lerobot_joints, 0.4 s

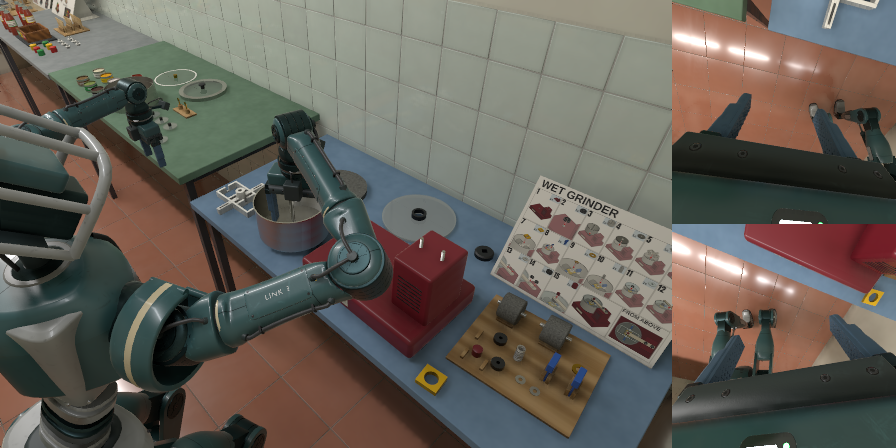R joints 125 57 -97 105 114 -106 40, 399 -270 348, 0 0 -100, 18 -98 0, 110. L joints 108 36 -109 52 106 -92 -8, 598 339 248, 0 0 -100, -38 -92 0, 80. Torso joints 328. Base. Camera -236 -651 952, 69 33 -65, 40 -91 -4
{"right_j1.pos": 124.6, "right_j2.pos": 57.1, "right_j3.pos": -97.3, "right_j4.pos": 105.4, "right_j5.pos": 114.4, "right_j6.pos": -106.1, "right_j7.pos": 40.3, "right_grip.pos": 100, "left_j1.pos": 108.0, "left_j2.pos": 35.6, "left_j3.pos": -109.0, "left_j4.pos": 51.9, "left_j5.pos": 106.5, "left_j6.pos": -92.3, "left_j7.pos": -8.4, "left_grip.pos": 73, "t1.pos": 327.5, "forward.pos": 0.0, "left.pos": 0.0, "turn_left.pos": 0.0}

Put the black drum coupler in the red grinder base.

{"right_j1.pos": 124.6, "right_j2.pos": 57.0, "right_j3.pos": -97.3, "right_j4.pos": 105.3, "right_j5.pos": 114.5, "right_j6.pos": -106.1, "right_j7.pos": 40.3, "right_grip.pos": 100, "left_j1.pos": 104.1, "left_j2.pos": 34.3, "left_j3.pos": -108.5, "left_j4.pos": 48.7, "left_j5.pos": 105.5, "left_j6.pos": -89.6, "left_j7.pos": -10.2, "left_grip.pos": 73, "t1.pos": 327.5, "forward.pos": 0.0, "left.pos": 0.0, "turn_left.pos": 0.0}
